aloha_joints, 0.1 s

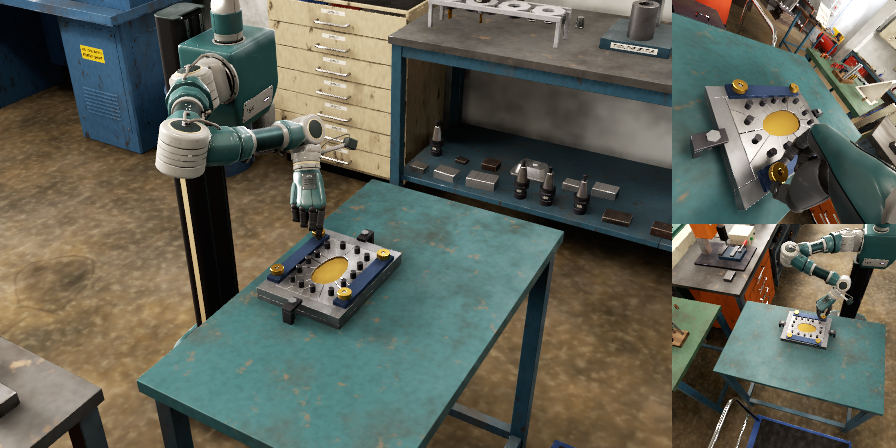R joints 99 59 -112 135 -123 102 -46, 416 -230 60, 0 1 -100, 54 -84 -1, 10, tips 14 28 124, 15 64 125, 6 43 70, -10 40 62, -21 40 55. Torso joints 648. Base. Camera 1163 -1477 993, -41 74 -53, 88 48 -3
[1.733, 1.030, -1.953, 2.359, -2.151, 1.783, -0.809, 0.11, 0.014, 0.028, 0.124, 0.015, 0.064, 0.125, 0.006, 0.043, 0.070, -0.010, 0.040, 0.062, -0.021, 0.040, 0.055, 0.648, 0.000, 0.000, 0.000]

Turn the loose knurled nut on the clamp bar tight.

[1.817, 0.853, -2.042, 2.176, -1.792, 1.859, -0.308, 0.00, 0.017, 0.045, 0.120, 0.017, 0.049, 0.120, 0.006, 0.043, 0.067, -0.010, 0.040, 0.059, -0.021, 0.040, 0.053, 0.649, 0.000, 0.000, 0.000]
